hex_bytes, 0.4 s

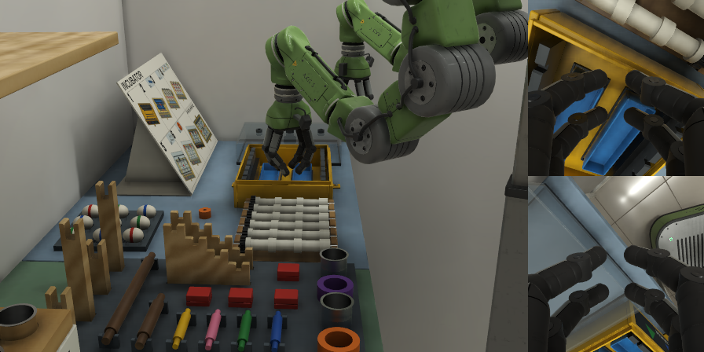R 227 401 1585, 0 100 0, 75 0 -66, 14, tips 18 -15 147, 18 15 147, -18 15 146, -18 -15 146. L 47 433 1241, 0 100 4, -93 2 -36, 14, tips 19 15 147, 18 -15 147, -18 -15 147, -18 15 147. Base. Camera 1363, -1 34 94, 100 2 0

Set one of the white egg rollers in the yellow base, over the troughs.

7FC8027FE800800800E2F800800800800800800800800800800800800A519AB7F17D88281D9E2A800800800800800800800800800800800800800800800
